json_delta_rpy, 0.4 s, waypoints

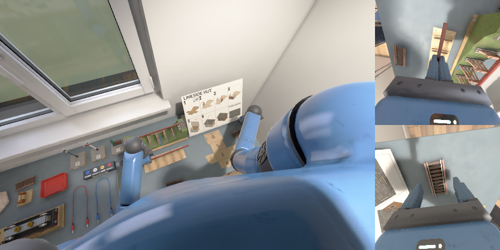R 374 -524 50, 0 0 -100, -100 -8 0, 74. L 370 98 137, -1 -2 -100, 100 1 -1, 6. Base. Camera 92 -24 919, 45 -18 -87, -36 -93 0

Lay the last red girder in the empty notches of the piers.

{"right": {"position": {"x": 0.0, "y": 0.2, "z": 0.2}}, "left": {"position": {"x": 98.6, "y": -1.0, "z": 16.5}, "rotation": {"roll": -0.2, "pitch": -0.4, "yaw": 0.0}, "grip": 0.00}, "base": {"forward": -0.1, "left": 0.0, "turn_left": 0.0}}
